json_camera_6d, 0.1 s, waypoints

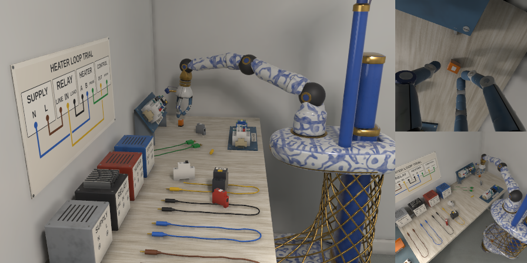R -83 -101 2080, -11 92 37, 32 -32 89, 30, tips 0 -52 146, 8 4 147, -7 4 147. Base. Camera 647, -1 -95 -32
{"arm": {"position": [-0.083, -0.101, 2.080], "rotation": [-0.941, -0.216, 0.260, 0.320, -0.317, 0.893], "gripper": 0.030, "thumb": [0.000, -0.052, 0.146], "index": [0.008, 0.004, 0.147], "middle": [-0.007, 0.004, 0.147]}, "base": [0.000, 0.000, 0.000]}

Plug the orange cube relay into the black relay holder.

{"arm": {"position": [-0.083, -0.100, 2.081], "rotation": [-0.940, -0.222, 0.258, 0.320, -0.321, 0.891], "gripper": 0.030, "thumb": [0.000, -0.053, 0.146], "index": [0.008, 0.004, 0.147], "middle": [-0.006, 0.004, 0.147]}, "base": [0.000, -0.001, 0.000]}
